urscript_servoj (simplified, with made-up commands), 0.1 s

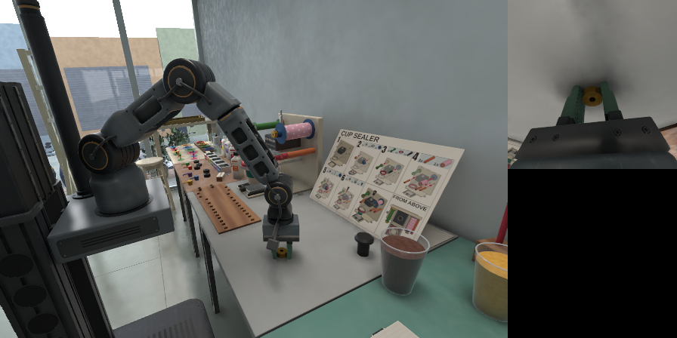R joints 37 52 98 0 30 84, 436 -280 15, 0 0 -100, -86 52 0, 29. Torso joints 510. Base. Camera 151 -766 452, 39 87 -32, 90 -43 -7
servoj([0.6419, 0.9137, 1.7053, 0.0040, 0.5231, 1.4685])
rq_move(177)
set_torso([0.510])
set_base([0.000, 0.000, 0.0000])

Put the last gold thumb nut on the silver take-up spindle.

servoj([0.6419, 0.9058, 1.7088, 0.0041, 0.5273, 1.4685])
rq_move(204)
set_base([0.000, 0.000, -0.0002])
